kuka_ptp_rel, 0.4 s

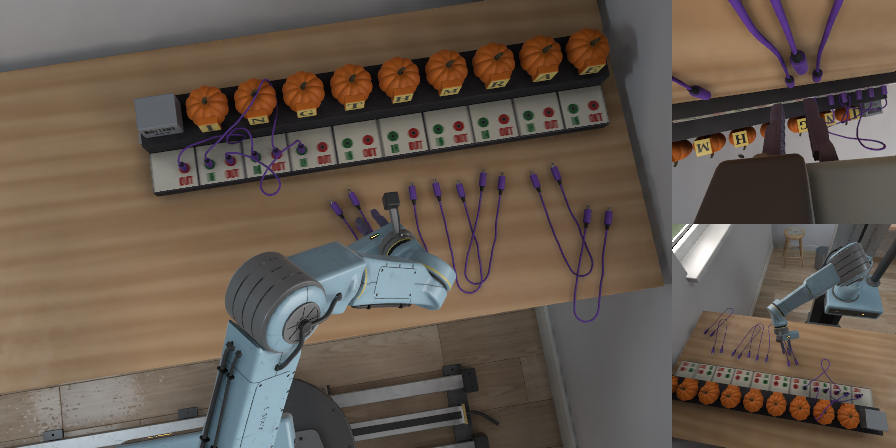R joints 22 53 -39 110 75 85 12, 509 -319 50, 70 26 -67, -33 94 2, 20. Torso joints 531. Base. Camera 332 -216 1200, 15 -3 -99, -17 -99 0

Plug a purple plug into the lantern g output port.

PTP_REL {A1 -0.14, A2 -0.24, A3 -0.19, A4 -0.18, A5 0.00, A6 -0.15, A7 0.65}
